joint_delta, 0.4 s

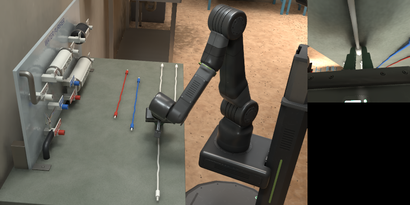R joints -64 28 111 -32 71 148, 338 189 20, 27 -59 -76, 91 42 0, 12. Torso joints 292. Base. Camera -177 1373 890, 36 -78 -52, -90 -44 5

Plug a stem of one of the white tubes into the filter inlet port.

R505457442448523341488 B500500500
